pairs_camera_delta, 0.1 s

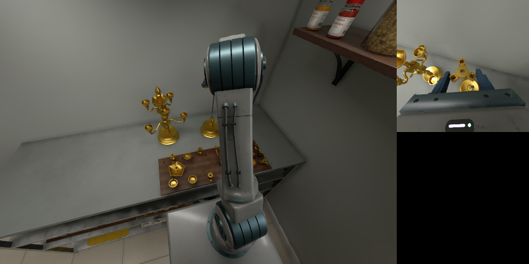R 56 -264 786, -38 10 92, 82 -42 38, 61. Base. Camera 783, 0 -66 -75

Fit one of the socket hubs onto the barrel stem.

position x=+9 y=-4 z=+8 rotation rx=+0.3 ry=+0.1 rz=+0.2 grip=-10 | base forward=+0 left=+0 turn_left=+0.0
